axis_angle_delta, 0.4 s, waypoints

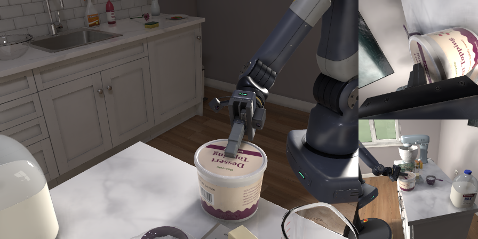R 411 258 129, 43 81 -40, -18 -35 -92, 0. Camera 526 815 487, -2 -89 -45, -100 5 -5

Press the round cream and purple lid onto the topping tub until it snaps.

position: 0.0 0.0 0.4; rotation: -0.80 0.59 -0.04 2.6
